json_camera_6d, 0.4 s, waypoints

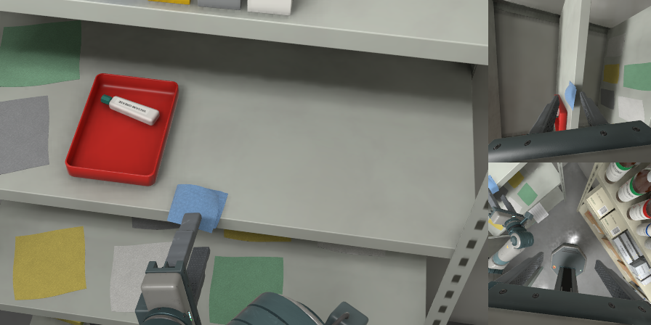R 12 284 699, -1 61 79, 59 64 -49, 128. L -68 108 1139, 16 -58 80, 17 81 56, 52. Camera 997, 1 -61 -79
{"right": {"position": [0.012, 0.284, 0.699], "rotation": [0.805, -0.464, 0.371, 0.594, 0.640, -0.488], "gripper": 0.128}, "left": {"position": [-0.068, 0.108, 1.139], "rotation": [0.973, -0.047, -0.226, 0.168, 0.814, 0.556], "gripper": 0.052}}

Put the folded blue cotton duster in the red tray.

{"right": {"position": [0.012, 0.284, 0.698], "rotation": [0.805, -0.464, 0.370, 0.594, 0.640, -0.487], "gripper": 0.128}, "left": {"position": [-0.066, 0.120, 1.143], "rotation": [0.977, 0.172, -0.122, -0.053, 0.761, 0.646], "gripper": 0.055}}
